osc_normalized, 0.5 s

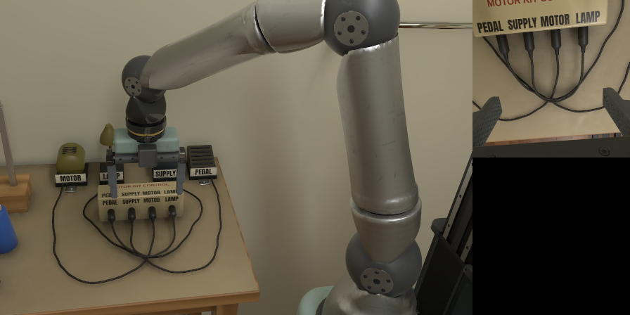R 400 -251 133, 0 0 -100, -100 -1 0, 110. Camera 425 537 701, -20 -82 -53, -98 19 8

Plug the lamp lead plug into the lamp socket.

done
